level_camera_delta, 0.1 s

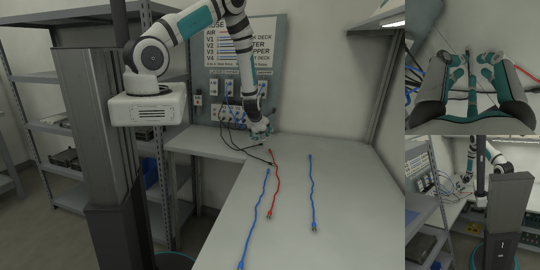R 297 436 1074, 35 79 51, -44 61 -65, 39, tips 0 -27 147, 26 -8 147, 16 22 147, -16 22 147, -26 -8 147. Base. Camera 530, -1 37 93, 100 2 0

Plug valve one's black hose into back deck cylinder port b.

R500503504499501500501t500500500i500500501m500500500r501500499l500500501 B500500500
